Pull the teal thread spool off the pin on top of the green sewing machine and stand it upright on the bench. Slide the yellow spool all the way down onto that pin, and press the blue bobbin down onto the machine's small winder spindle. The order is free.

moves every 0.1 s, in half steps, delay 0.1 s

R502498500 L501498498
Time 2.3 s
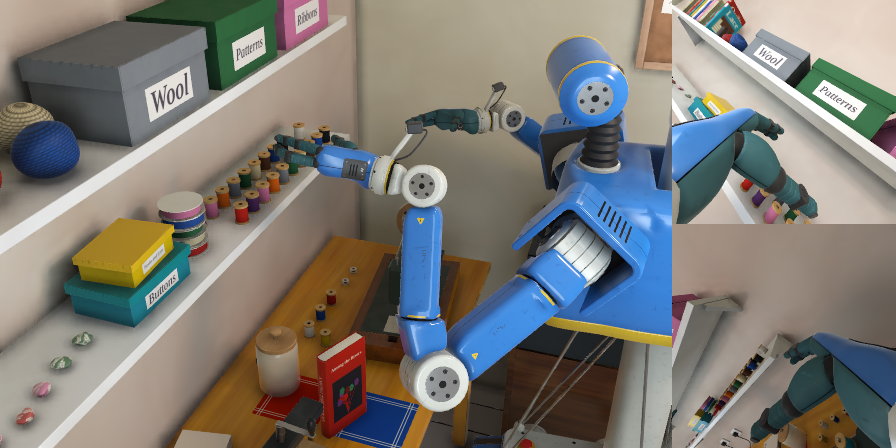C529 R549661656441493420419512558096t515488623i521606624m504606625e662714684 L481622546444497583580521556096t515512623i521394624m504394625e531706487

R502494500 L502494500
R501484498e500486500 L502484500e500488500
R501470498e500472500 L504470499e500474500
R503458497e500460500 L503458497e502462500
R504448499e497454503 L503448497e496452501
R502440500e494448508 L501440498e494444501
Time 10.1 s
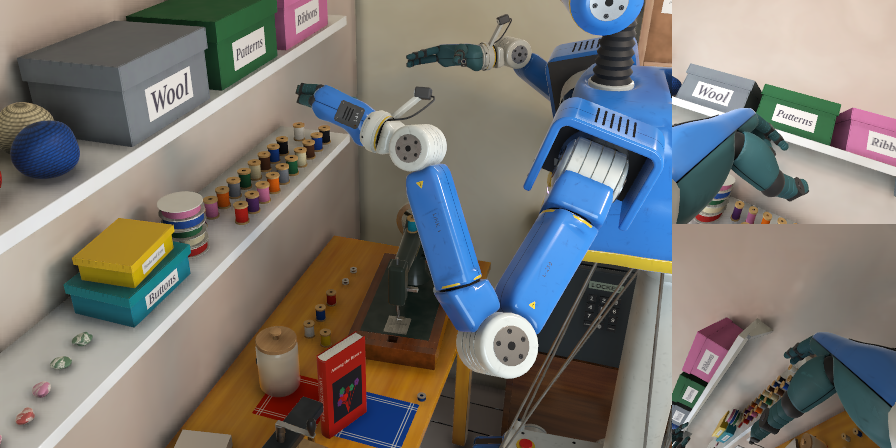C529 R549621656441493420419512558096t515488623i521606624m504606625e662674684 L486606544462524589580556520030t515488625i515428625m506457574e558677466

L524592498467520517500t500494500i500501500
L527596499467518517500t500493499i501510498m500500499
L531600500467518517500t500496500i500501500m499500500
L533602502469518516500t500490498i500509498m500500499
L536604503469518516500t501481495i502515495m500500497
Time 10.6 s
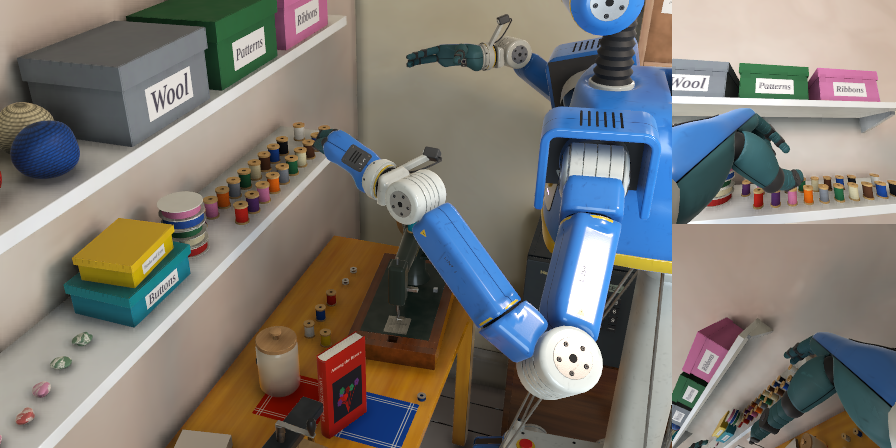C529 R549621656441493420419512558096t515488623i521606624m504606625e662674684 L492632543471544585572568489017t515478624i516434625m506457574e577674454

L538602503469518516500t499500500i499496500m500500501
L540602502469518516500i499491502
L542604504469518516500t499510503m500500502
L543604506469516516500
L543600506471516516500
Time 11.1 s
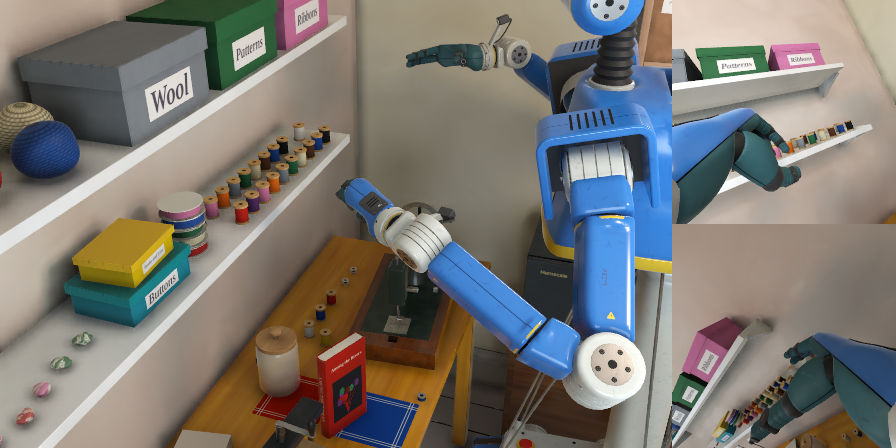C529 R549621656441493420419512558096t515488623i521606624m504606625e662674684 L502659544476561575559571461016t515475624i515431625m506457574e591679455

L544600503471516516500
L546600503471516516500
L547600505473516515500
L547600507473516515500
L549600506470516514500
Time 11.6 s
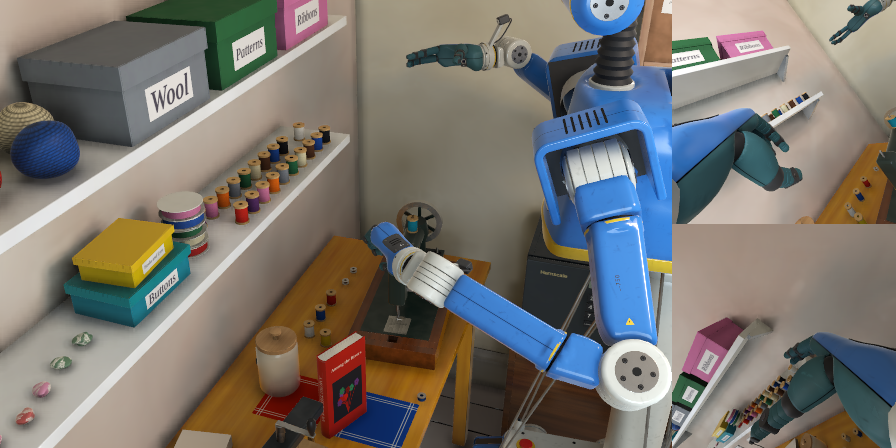C529 R549621656441493420419512558096t515488623i521606624m504606625e662674684 L513686545476575562543566438017t515476625i515431625m506457574e602683458

L549600504470516514500
L550600504470516514500
L551600506471516516500
L551600506471516516500
L549600506469518516500
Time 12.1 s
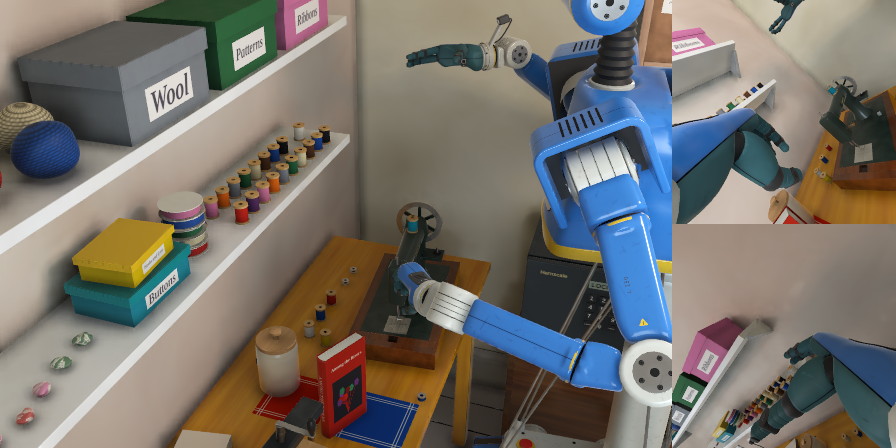C529 R549621656441493420419512558096t515488623i521606624m504606625e662674684 L525712546473585545525552418018t515476625i515431625m506457574e611683459

L549600506469518516500
L547598507469518516500
L545596507469518516500
L539590509467518517500
L537586507467518517500
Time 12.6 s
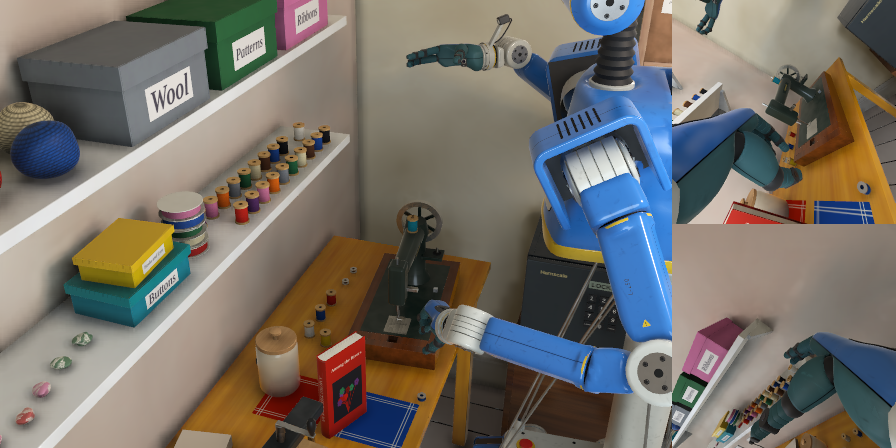C529 R549621656441493420419512558096t515488623i521606624m504606625e662674684 L537738547466590526505530405018t515476625i515431625m506457574e614685462

L531578507467518517500
L524570506469516516500e510526531
L514560507474514513500e506526532
L507554504480510509500e501522529
L500538502487506505500e496514517
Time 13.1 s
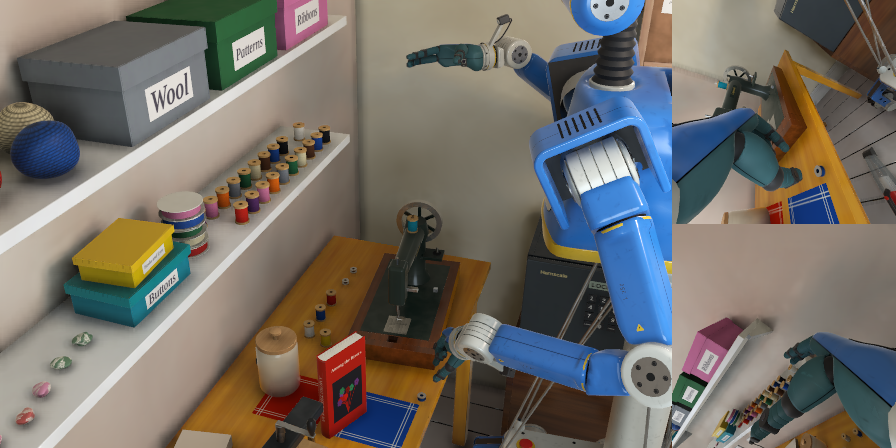C529 R549621656441493420419512558096t515488623i521606624m504606625e662674684 L542757548456589508489504401017t515476625i515431625m506457574e615690468

L498522500e494508510
L498510499e497504503
hold
hold
L502496500
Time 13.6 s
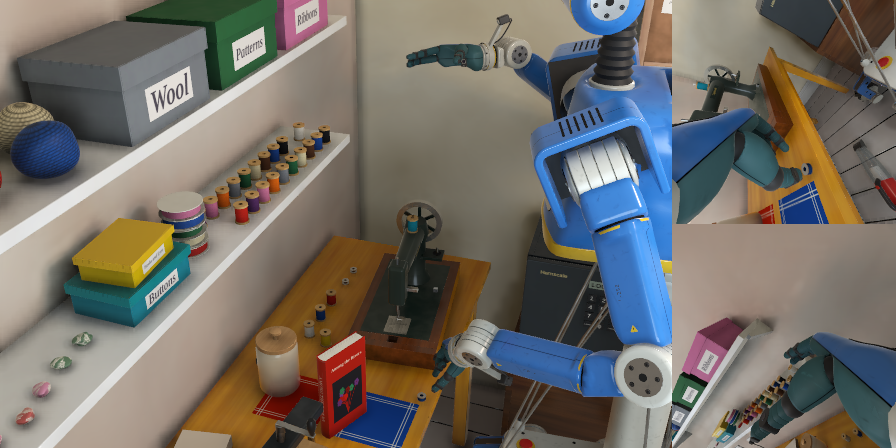C529 R549621656441493420419512558096t515488623i521606624m504606625e662674684 L542762549455589505487500401017t515476625i515431625m506457574e614692469

hold
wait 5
L501496498
hold
hold
hold
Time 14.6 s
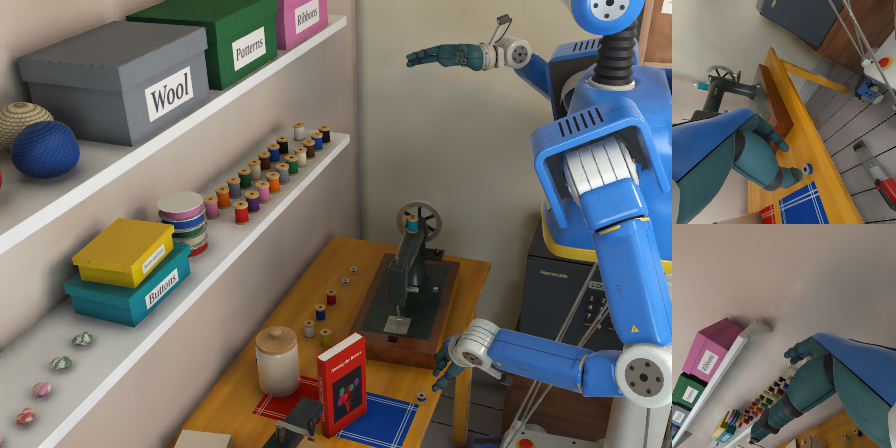C529 R549621656441493420419512558096t515488623i521606624m504606625e662674684 L542761548455589505487500401017t515476625i515431625m506457574e615691469

L496508501
L490518502
L481530505
L476538504
L476540504
L482534502
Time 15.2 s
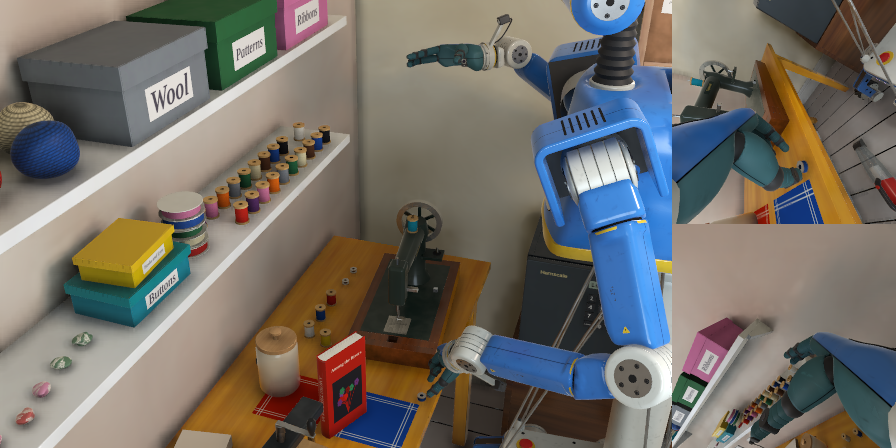C529 R549621656441493420419512558096t515488623i521606624m504606625e662674684 L538768549455589505488500401017t515476625i515431625m506457574e609694471

L486524501
L492516500
L496508499
Li500499500
Lt501500500
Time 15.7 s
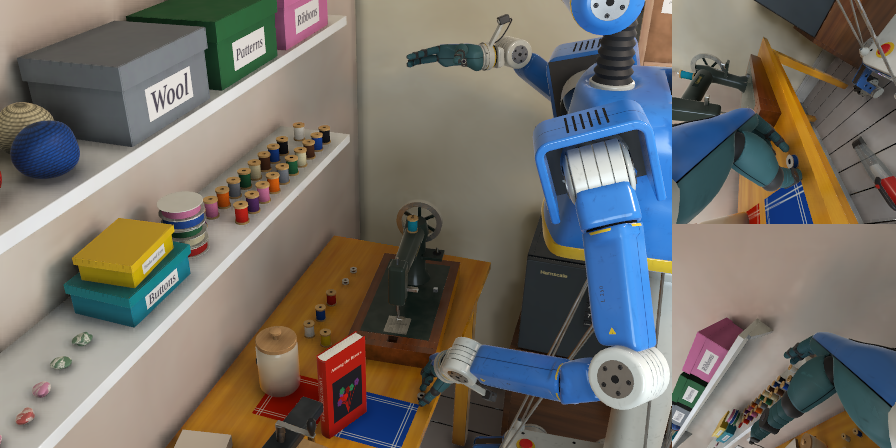C529 R549621656441493420419512558096t515488623i521606624m504606625e662674684 L535773550455589506488500401017t514476625i515431625m506457574e606695473

Lt501493500i500504501
Lt501494500
Lt501494500i500504500
Lt501494500i501507500
Li501508500
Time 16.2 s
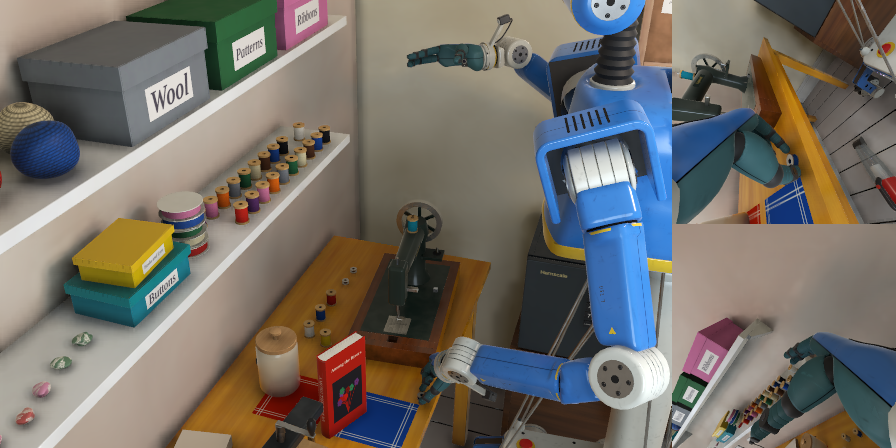C529 R549621656441492420419512558096t515488623i521606624m504606625e662674684 L535772550455589506487500401011t515471625i515433626m506457574e606695472

Lt501494500
Lt500494500i501510499
Lt500497499i501508498
Lt501494498i502511497m500500498
Lt501493497i502511496m500500497
